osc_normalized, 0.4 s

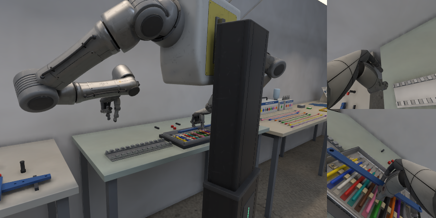R 276 -418 909, 5 5 -100, 99 -11 4, 5, tips 17 37 122, 18 66 124, 7 49 68, -11 46 60. L 452 95 1037, 0 0 -100, -100 -2 0, 20, tips 15 -26 134, 17 -76 136, 7 -47 80, -11 -43 71. Base. Camera -341 658 1261, 63 -75 -18, -77 -64 2

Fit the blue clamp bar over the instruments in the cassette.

[0.019, -0.001, 0.016, -0.040, 0.003, -0.107, 1.00, 0.000, 0.000, 0.000, 0.000, 0.000, 0.000, 0.000, 0.000, 0.000, 0.000, 0.000, 0.000, 0.000, 0.000, 0.000, 0.000, 0.000, 0.000, 0.63, 0.000, 0.000, 0.000, 0.000, 0.000, 0.000, 0.000, 0.000, 0.000, 0.000, 0.000, 0.000, 0.000, 0.000, 0.000]
